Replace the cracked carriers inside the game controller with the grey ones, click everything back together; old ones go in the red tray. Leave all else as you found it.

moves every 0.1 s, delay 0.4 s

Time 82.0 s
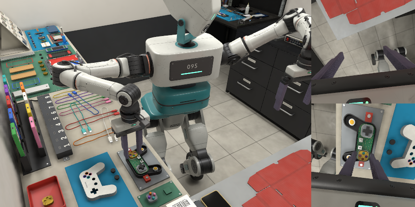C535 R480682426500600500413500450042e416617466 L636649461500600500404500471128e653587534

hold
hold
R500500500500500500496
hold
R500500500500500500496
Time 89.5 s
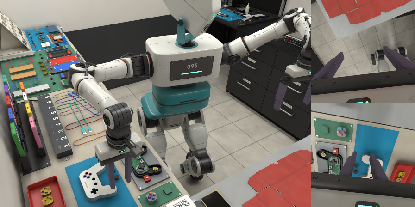C535 R479671384496600498414496450042e440610447 L636649461500600500404500471128e653586534

R515515498
R506519499
R502519500
R500512500
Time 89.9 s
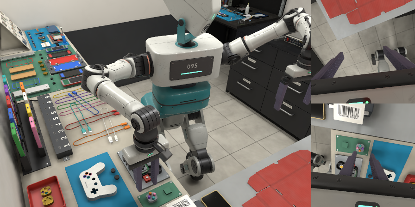C535 R497673382500600500414500449042e452609442 L636649461500600500404500471128e653586534

R499504500
hold
hold
R500508500
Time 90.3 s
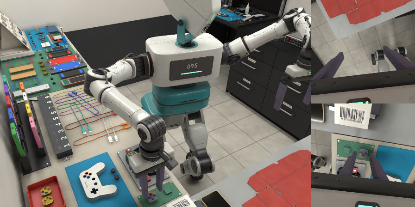C535 R499680382500600500414500449042e452612441 L636649461500600500404500471128e653586534

R500515500
R500516500
R500512500
R500506500
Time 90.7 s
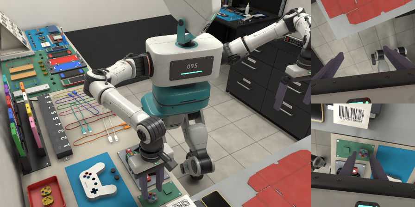C535 R499681382500600500414500449042e452613441 L636649461500600500404500471128e653586534

R500502500
hold
R500500500500500500496
hold
